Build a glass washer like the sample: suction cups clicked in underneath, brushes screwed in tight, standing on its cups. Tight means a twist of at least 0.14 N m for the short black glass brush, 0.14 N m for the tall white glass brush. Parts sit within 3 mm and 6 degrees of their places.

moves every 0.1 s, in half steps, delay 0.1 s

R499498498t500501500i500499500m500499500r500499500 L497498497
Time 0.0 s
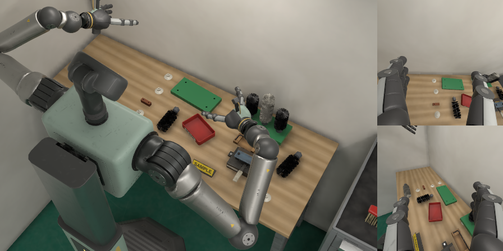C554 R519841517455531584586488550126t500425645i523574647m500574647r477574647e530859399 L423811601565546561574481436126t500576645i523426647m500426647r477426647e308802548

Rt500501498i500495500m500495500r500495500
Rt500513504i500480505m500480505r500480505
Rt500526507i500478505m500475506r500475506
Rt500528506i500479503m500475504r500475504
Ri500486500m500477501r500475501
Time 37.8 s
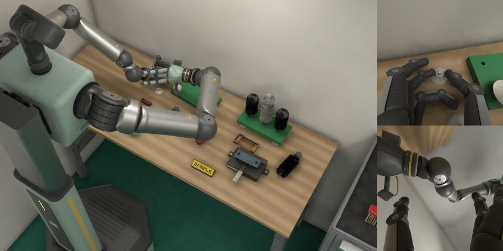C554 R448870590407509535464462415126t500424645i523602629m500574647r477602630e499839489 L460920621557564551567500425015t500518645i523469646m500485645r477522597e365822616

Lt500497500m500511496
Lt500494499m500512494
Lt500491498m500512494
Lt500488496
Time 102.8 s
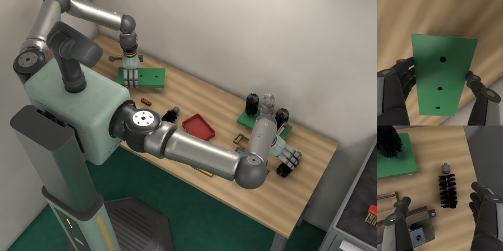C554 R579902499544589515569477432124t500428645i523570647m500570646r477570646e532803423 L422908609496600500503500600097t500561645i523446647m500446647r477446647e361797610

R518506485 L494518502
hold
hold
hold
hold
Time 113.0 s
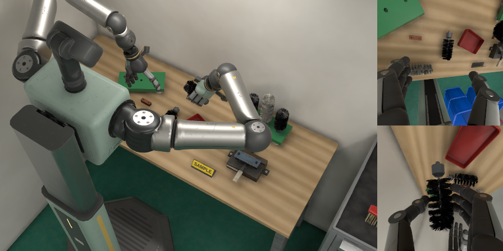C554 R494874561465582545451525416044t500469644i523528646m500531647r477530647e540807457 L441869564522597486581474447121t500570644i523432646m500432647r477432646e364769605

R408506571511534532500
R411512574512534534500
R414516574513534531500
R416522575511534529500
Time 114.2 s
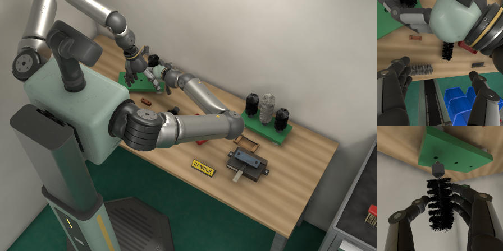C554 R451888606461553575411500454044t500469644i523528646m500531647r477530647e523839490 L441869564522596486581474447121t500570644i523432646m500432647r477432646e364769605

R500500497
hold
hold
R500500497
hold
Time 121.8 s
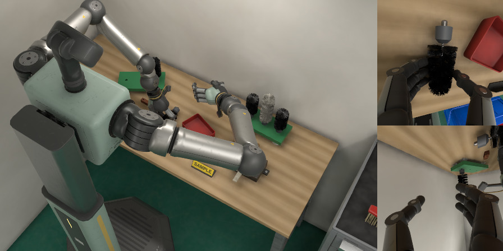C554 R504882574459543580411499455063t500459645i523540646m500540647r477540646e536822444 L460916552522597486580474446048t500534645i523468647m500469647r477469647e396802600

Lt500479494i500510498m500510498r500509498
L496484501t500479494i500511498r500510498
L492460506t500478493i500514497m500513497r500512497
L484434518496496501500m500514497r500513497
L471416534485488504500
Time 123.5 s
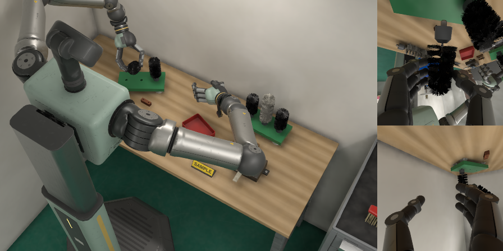C554 R504882574459543580411499455063t500459645i523540646m500540647r477540646e536822444 L425875598526571435596482519046t500532645i523469647m500469647r477469646e344789609

L439518579464472509500
L440534575466472510500
L453542560475480508500
L471540534488492505500
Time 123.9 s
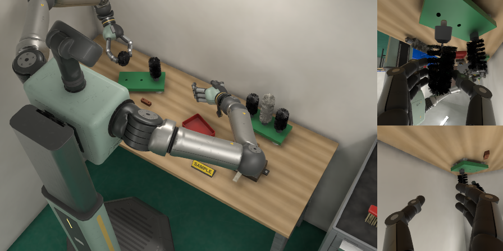C554 R504882574459543580411499455063t500459645i523540646m500540647r477540646e536822444 L413881615537555425590498543046t500532645i523469647m500469647r477469646e347795610

L487528513
L496514501
hold
hold
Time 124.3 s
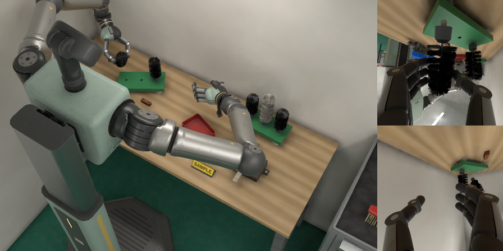C554 R504882574459543580411499455063t500459645i523540646m500540647r477540646e536822444 L410886618537553424590500544046t500532645i523469647m500469647r477469646e353799611

hold
hold
hold
L500498497
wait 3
L502500490489500493500
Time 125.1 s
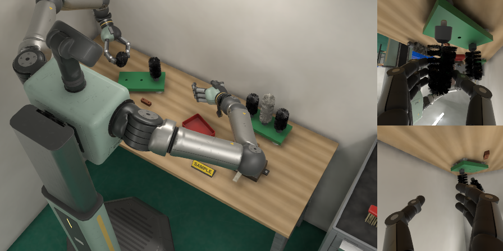C554 R504882574459543580411499455063t500459645i523540646m500540647r477540646e536822444 L410886618537553424590500544046t500532645i523469647m500469647r477469646e353799611

L504504483477500488500
L505508481473500486500
L506508482473500486500
L506508482473500486500e519552495
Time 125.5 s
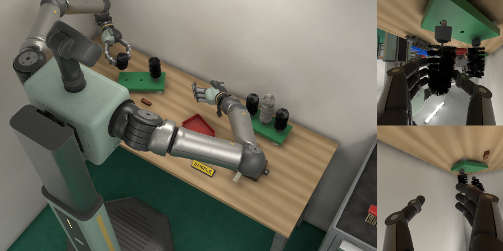C554 R504882574459543580411499455063t500459645i523540646m500540647r477540646e536822444 L411887616541540418590500544046t500532645i523469647m500469647r477469646e357804610

L504510483473500486500e511558491
L504512483473500486500e511564488
L504514483474500488500e511566485
L501516489
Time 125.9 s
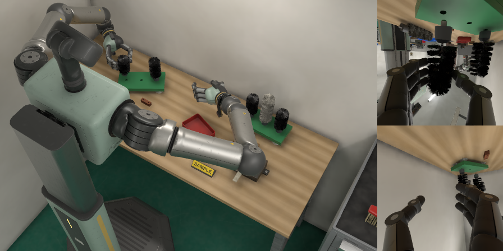C554 R504882574459543580411499455063t500459645i523540646m500540647r477540646e536822444 L413889613543518412590500544046t500532645i523469647m500469647r477469646e360816609

L498512494495498497500
L499508498
L499506498e502514496
L497504497e496510498
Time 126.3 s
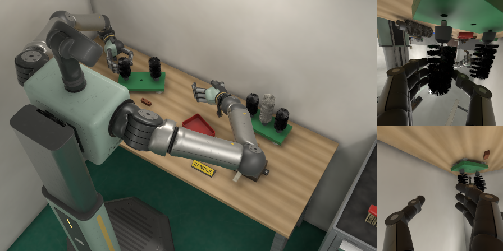C554 R504882574459543580411499455063t500459645i523540646m500540647r477540646e536822444 L413892612544510411590500544046t500532645i523469647m500469647r477469646e361823607

L497504497e500510497
L500504497e502514496
L499504498e502514496
L497506497e500510497
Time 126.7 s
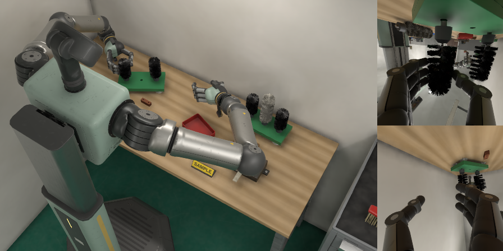C554 R504882574459543580411499455063t500459645i523540646m500540647r477540646e536822444 L413893611544510411590500544046t500532645i523469647m500469647r477469646e360824607

L497506497e500510497
Le500510497
hold
hold
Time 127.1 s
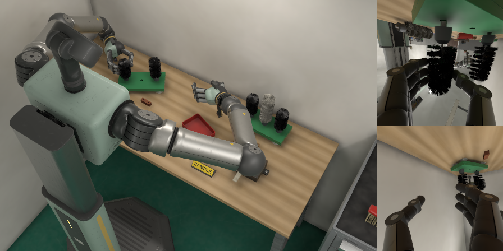C554 R504882574459543581411499455063t500459645i523540646m500540647r477540646e536822444 L413893611544510411590499544046t500532645i523469647m500469647r477470646e359825607

L497498497501500502500
L497490497
L496490498e488496502
Le494502499
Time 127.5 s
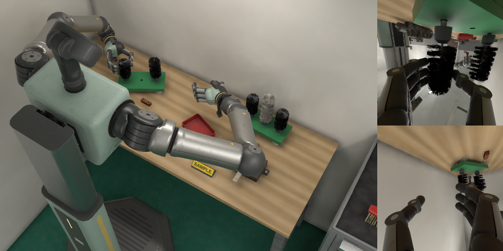C554 R504883574459543580411499455063t500459645i523540646m500540647r477540646e536822444 L413893611544510411590500544046t500532645i523469647m500469647r477470646e358823607

L496498498
hold
L499502498
L499504498
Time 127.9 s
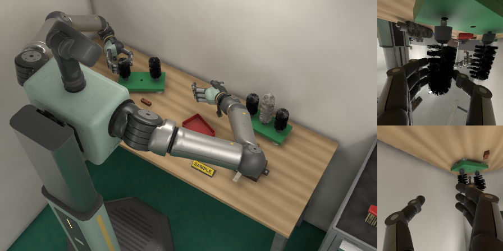C554 R504882574459543580411499455063t500459645i523540646m500540647r477540646e536822444 L413892612544510411590500544046t500532645i523469647m500469647r477470646e356823607

L497506497
L497504497
L497506497
hold
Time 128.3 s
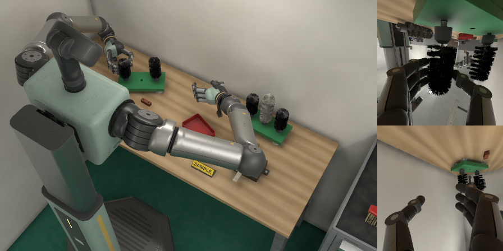C554 R504882574459543580411499455063t500459645i523540646m500540647r477540646e536822444 L413893612544510411590500544046t500532645i523469647m500469647r477470646e357824607

L499506498t500479495r500511498
hold
hold
L497498497
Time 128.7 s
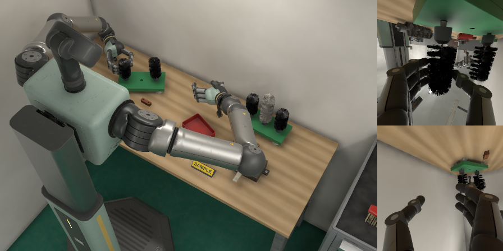C554 R504882574459543581411499455063t500459645i523540646m500540647r477540646e536822444 L413893612544510411590500544046t500533645i523469647m500469647r477470646e357825607

L497490497
L497480497
L497474497
L497480497
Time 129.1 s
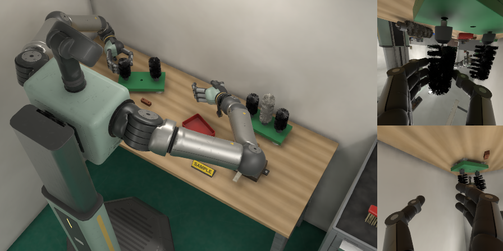C554 R504883574459543580411499455063t500459645i523540646m500540647r477540646e536822444 L413891612544510411590500544046t500533645i523469646m500470647r477470646e356822607

hold
hold
hold
L497504500496500495500
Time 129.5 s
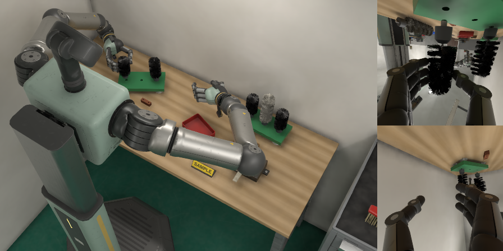C554 R504882574459543580411499455063t500459645i523540646m500540647r477540646e536822444 L413889611544510411590500544046t500533645i523469646m500470647r477470646e354820608

L496510501491500492500
L496514498e511540488
L497512497e504526492
L497508497
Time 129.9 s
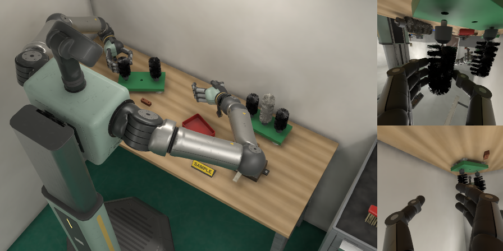C554 R504882574459543580411499455063t500459645i523540646m500540647r477540646e536822444 L413891612544505411590499544046t500533645i523469646m500470647r477470646e356826606

L499506498
L499504498
L500504497
L500504497
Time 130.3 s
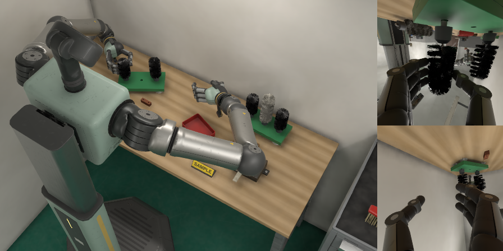C554 R504882574459543580411499455063t500459645i523540646m500540647r477540646e536822444 L413893612545505411590499545046t500533645i523469646m500470647r477470646e356828606

L497504497
hold
L499504496
hold
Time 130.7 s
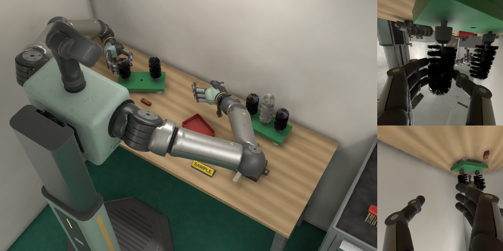C554 R504882574459543580411499455063t500459645i523540646m500540647r477540646e536822444 L413893612545505411589498545046t500533645i523469646m500470647r477470646e357828605

hold
L499496496
L499488496
L499488496
hold
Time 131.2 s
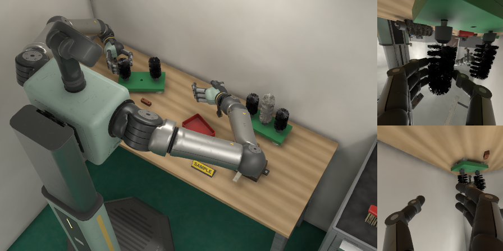C554 R504883574459543580411499455063t500459645i523540646m500540647r477540646e536822444 L413893612545505411590499545046t500533645i523469646m500470647r477470646e356827606

L497498497
L499500498
L500502497
L500504497
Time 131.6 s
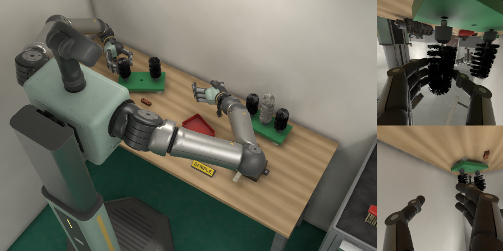C554 R504882574459543580411499455063t500459645i523540646m500540647r477540646e536822444 L413892612545505411590499545046t500533645i523469646m500470647r477470646e356827606

L499504498
L497504497
L499504496
L499506496
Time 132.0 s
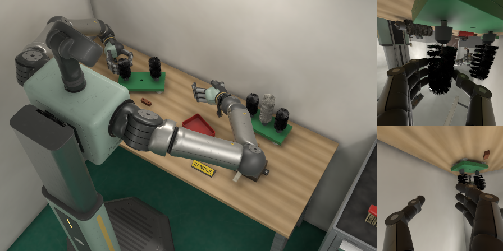C554 R504882574459543580411499455063t500459645i523540646m500540647r477540646e536822444 L413893612545505411590499545045t500533645i523469646m500470647r477471646e357828606

hold
hold
L499504498497500500500
L497502500496500498500
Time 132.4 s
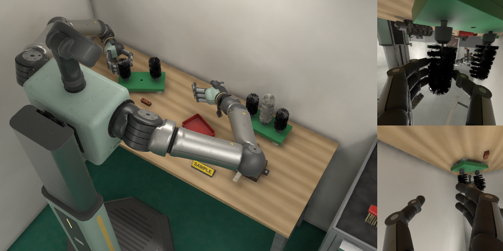C554 R504882574459543580411499455063t500459645i523540646m500540647r477540646e536822444 L413893612545505411589498545045t500533645i523469646m500470647r477471646e357828605

L498502501496500498500
L498502501493500498500e511532485
L497502500493500498500e497542484
L494502499496500498500e486544480
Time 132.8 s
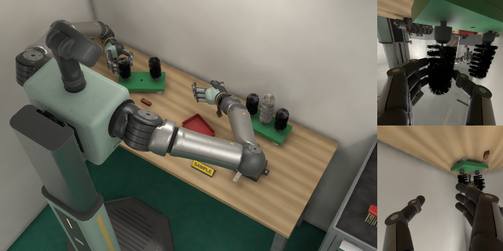C554 R504882574459543580411499455063t500459645i523540646m500540647r477540646e536822444 L413894613545500410590500545045t500533645i523469646m500470647r477471646e359833604

L494502499e491532486
L494502499e501516492
hold
hold
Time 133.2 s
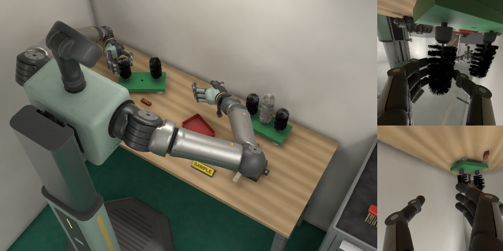C554 R504882574459543581411499455063t500459645i523540646m500540647r477540646e536822444 L413894613544498410590499544045t500533645i523470647m500470647r477471646e356838601

hold
R483502504495506509500 L494504499501498502500t500483496i500510498m500509498r500507499
R465506508489510522500 Lt500494499i500503499m500503499r500502500
R449508514483516532500 Lt500501500i500499500m500499500r500499500
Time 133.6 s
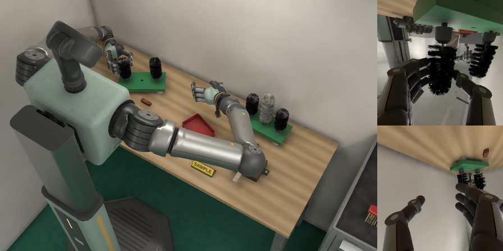C554 R502883574459543581410493458063t500459645i523540646m500540647r477540646e536823445 L413894613545499411589499545046t500533645i523470647m500470647r477471646e356838601

R442510517479522541500e498520525 L496502501
R437512515477524545500 L496500498i500499500m500499500r500499500
R438510513477524548500 L499492496500502500500t500501500i500498500m500498500r500499500
R441510510476524549500 L501470492500502503500t500503500i500496500m500496500r500497500
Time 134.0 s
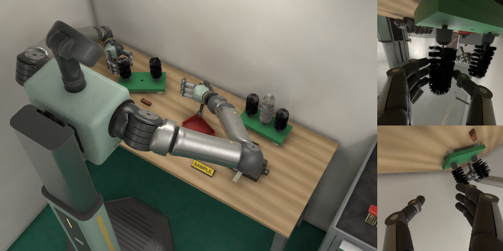C554 R490886578458542580412460475063t500459645i523540646m500540647r477540646e535827449 L412894614545499411589500545049t500535645i523469646m500469647r477469646e355838602

R444510510476524549500 L506446485502502509500t500507500i500493500m500492500r500493500
R448508509477522545500 L510432474505502519500t500509499i500493500m500492500r500492500
R452508508479520541500 L515430462506500529500t500506500
R455508509479522541500 L523432452505496543500t500502500i500497500r500496500
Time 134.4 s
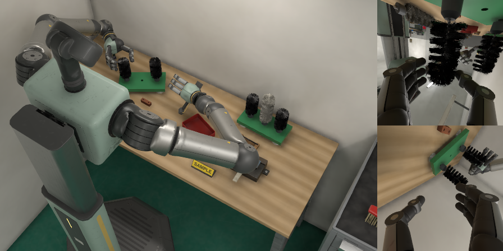C554 R478888581457542580430429500063t500459645i523540646m500540647r477540646e533834453 L414883610543505410590508544063t500542645i523462647m500462647r477463646e346825606

R451510510477524545500 L532438448503490560500t500499500
R445510509476524549500 L538446445503486570500
R448508509474526550500 L540460448504482574500
R448510509474526550500e481532524 L542468457506480576500e510432500
